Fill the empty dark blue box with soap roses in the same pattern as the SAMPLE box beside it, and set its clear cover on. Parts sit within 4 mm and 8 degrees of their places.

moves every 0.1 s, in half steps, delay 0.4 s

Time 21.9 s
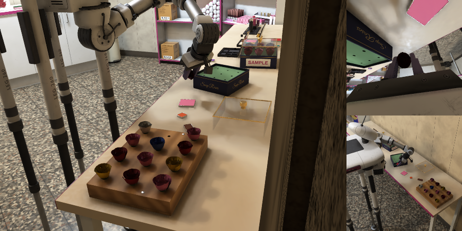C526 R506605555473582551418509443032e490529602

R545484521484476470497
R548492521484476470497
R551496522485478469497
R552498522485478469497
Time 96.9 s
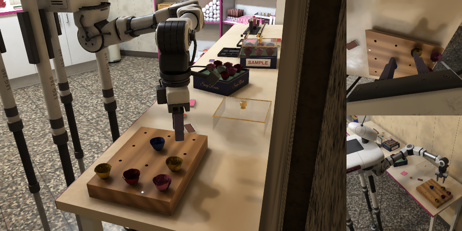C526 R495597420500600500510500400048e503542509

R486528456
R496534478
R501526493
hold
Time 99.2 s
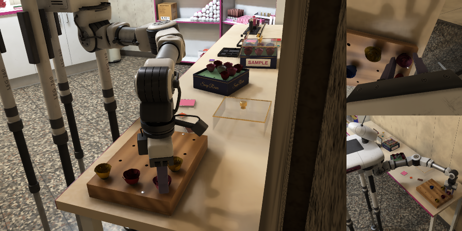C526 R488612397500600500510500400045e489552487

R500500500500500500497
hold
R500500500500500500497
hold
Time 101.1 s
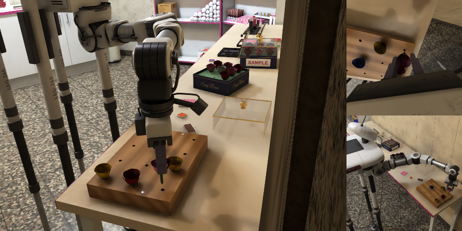C526 R488596398500600500510500400033e489543489

R530498614501500502497
R532500618501500502497
R532502618500500500497
R532502618502500499497
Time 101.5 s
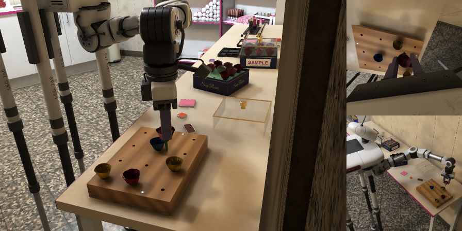C526 R492587412500600500510500400032e497538501

R531500616503500501497
R531500616501500502497
R534502617501500502497
R534502617500500500497
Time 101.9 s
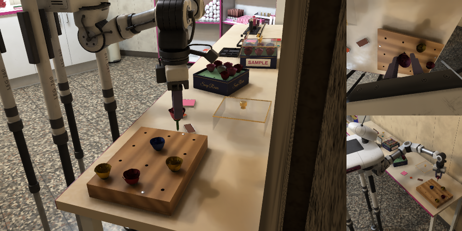C526 R498587435500600499510499400032e508537524

R532502618502500499497
R531500616502500499497
R531500616501500502497
R532500618501500502497
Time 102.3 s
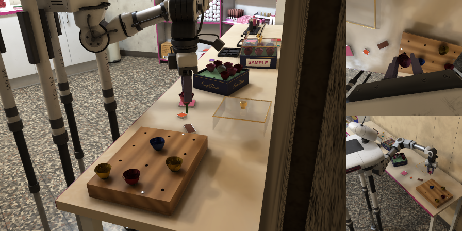C526 R504587459500600500509500400032e511537548

R532500618501500502497
R531500616502500499497
R531500616502500499497
R532500618502500499497
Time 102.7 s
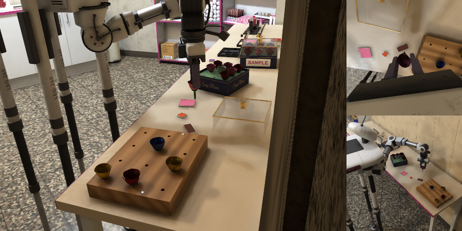C526 R510587482500600500509500400032e509538572

R531500616500500500497e436496593
R531500616500500500497e430486585
R531500616503500501497
R531500616501500502497
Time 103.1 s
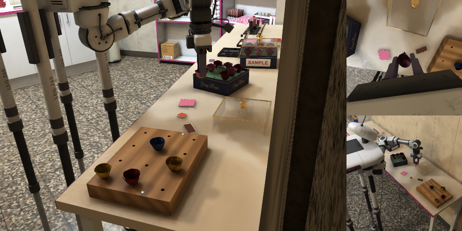C526 R516587506500600500509500400032e501541594

R531500616500500500497e434512562
R531500616500500500497e428484554
R529500612502500499497e431480546
R525500594502498499497e449494533
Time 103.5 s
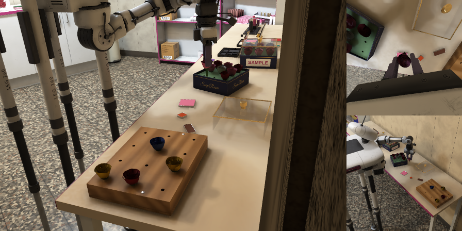C526 R522587530500600500509500400032e487541612

R520506575502498499497e465506524
R513516549500500500497e480512514
R508524530500500500497
R503520512500500500497
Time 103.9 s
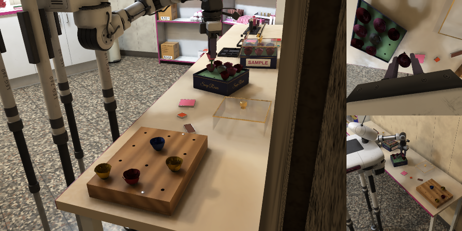C526 R529587553500600500509500400032e473541623

R502508504502500499497
R499500498502500499497
R499500498500500500497
R500504500500500500497
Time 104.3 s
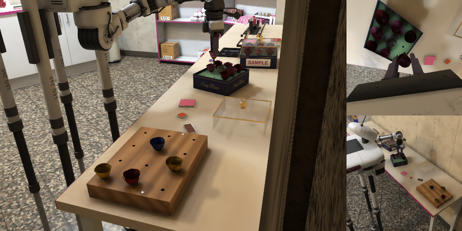C526 R532590564500600499510499400032e468543627

R500522500500500500497
R502540499500500500497
R502552499500500500497
R503554501500500500497
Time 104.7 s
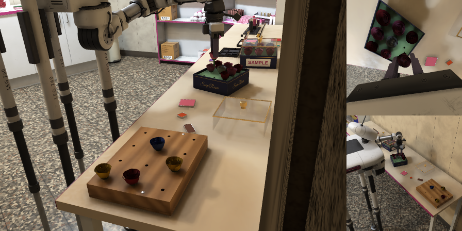C526 R532591565500600500510500400032e468543627

R501548502500500500497
R500542500500500500497
R500536500500500500497
R500532500500500500516
